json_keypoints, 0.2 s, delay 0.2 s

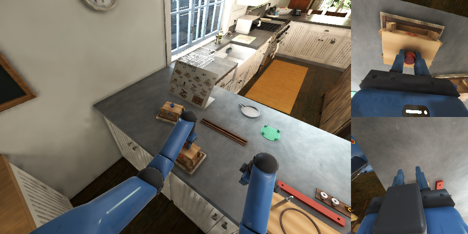R 401 -332 121, 15 -5 -99, 76 -64 15, 34. L 592 -60 122, 0 0 -100, 64 77 0, 29. Base. Head 0 45. Camera 112 0 829, 71 0 -71, 0 -100 0
{"right": {"points": [382.3, -325.9, 239.4, 380.4, -314.7, 117.0, 421.0, -348.7, 125.0]}, "left": {"points": [591.5, -59.8, 241.8, 607.3, -40.9, 121.8, 576.2, -78.7, 121.8]}, "base": [0.0, 0.0, 0.000], "head": [0.001, 0.785]}

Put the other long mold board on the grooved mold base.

{"right": {"points": [382.2, -325.8, 239.5, 380.3, -314.6, 117.0, 420.9, -348.7, 125.0]}, "left": {"points": [592.1, -59.6, 231.4, 598.9, -52.0, 111.4, 586.2, -67.4, 111.4]}, "base": [-0.1, -0.1, 0.000]}
